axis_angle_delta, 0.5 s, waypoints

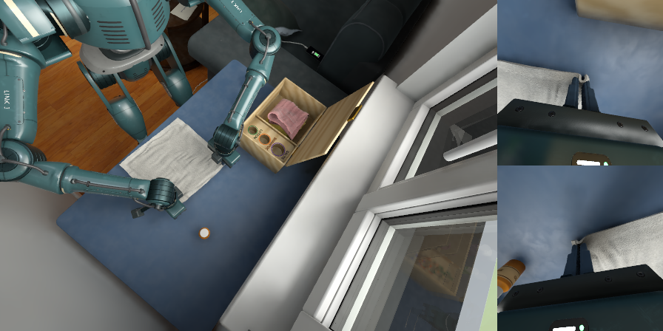R 516 -209 756, 1 1 -100, -100 -8 -1, 3. L 489 26 756, 0 1 -100, 99 12 0, 8. Base. Camera 693 -198 1576, -15 33 -93, 64 75 17

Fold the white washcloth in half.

right position: 1.8 1.8 1.3; rotation: -0.06 0.02 1.00 4.8; gripper: 0.3
left position: 0.3 1.6 1.2; rotation: -0.03 0.00 1.00 3.6; gripper: 0.6
base: 0.0 0.0 0.0
